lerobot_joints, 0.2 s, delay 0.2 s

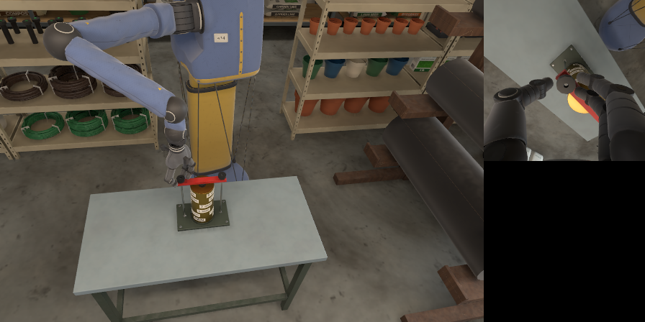R joints 110 57 -124 113 -71 3 20, 671 -410 304, -1 0 -100, -55 83 0, 41, tips 0 -32 177, 15 31 178, -15 31 178. Torso joints 928. Base. Camera 1536 -563 1345, -61 31 -73, 37 93 8
{"j1.pos": 110.2, "j2.pos": 57.4, "j3.pos": -124.0, "j4.pos": 113.0, "j5.pos": -70.9, "j6.pos": 3.4, "j7.pos": 19.5, "grip.pos": 27, "thumb_x.pos": 0.0, "thumb_y.pos": -32.2, "thumb_z.pos": 176.7, "index_x.pos": 15.2, "index_y.pos": 31.4, "index_z.pos": 177.8, "middle_x.pos": -15.2, "middle_y.pos": 31.0, "middle_z.pos": 178.5, "t1.pos": 928.0, "forward.pos": 0.0, "left.pos": 0.0, "turn_left.pos": 0.0}

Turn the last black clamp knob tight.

{"j1.pos": 112.7, "j2.pos": 56.4, "j3.pos": -127.6, "j4.pos": 113.3, "j5.pos": -68.5, "j6.pos": 4.1, "j7.pos": -24.2, "grip.pos": 27, "thumb_x.pos": 0.0, "thumb_y.pos": -33.1, "thumb_z.pos": 176.6, "index_x.pos": 15.2, "index_y.pos": 31.2, "index_z.pos": 177.8, "middle_x.pos": -15.2, "middle_y.pos": 32.0, "middle_z.pos": 178.4, "t1.pos": 927.2, "forward.pos": 0.0, "left.pos": 0.0, "turn_left.pos": 0.0}
